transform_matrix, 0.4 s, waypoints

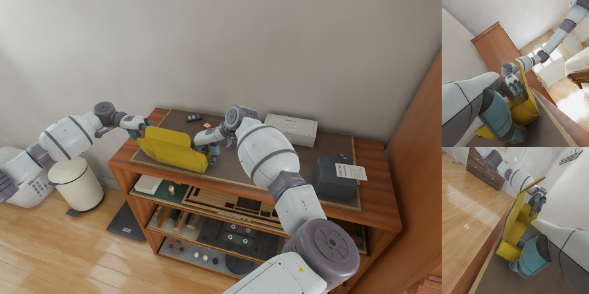R 803 -107 34, 2 8 -100, 5 100 8, 0, tips 21 44 153, 25 68 154, 9 56 76. L 811 105 62, -2 -69 -72, 3 72 -69, 47, tips 22 -12 153, 21 -105 154, 9 -54 93. Base. Camera 193 -401 715, 69 26 -68, 31 -95 -5
right matrix: -0.998 0.053 0.020 0.803 0.055 0.995 0.079 -0.107 -0.015 0.080 -0.997 0.034; gripper: 0.000; thumb: 0.021 0.044 0.153; index: 0.025 0.068 0.154; middle: 0.009 0.056 0.076
left matrix: -0.999 0.030 -0.024 0.811 0.038 0.723 -0.690 0.105 -0.004 -0.690 -0.724 0.062; gripper: 0.047; thumb: 0.022 -0.012 0.153; index: 0.021 -0.105 0.154; middle: 0.009 -0.054 0.093
base: 0.000 0.000 0.000

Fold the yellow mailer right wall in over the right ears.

right matrix: -0.999 0.051 0.005 0.803 0.052 0.996 0.078 -0.106 -0.001 0.078 -0.997 0.018; thumb: 0.023 0.055 0.149; index: 0.026 0.061 0.151; middle: 0.009 0.056 0.079
left matrix: -0.999 0.032 -0.022 0.811 0.039 0.827 -0.561 0.071 0.000 -0.562 -0.827 0.066; gripper: 0.075; thumb: 0.022 0.012 0.151; index: 0.021 -0.112 0.154
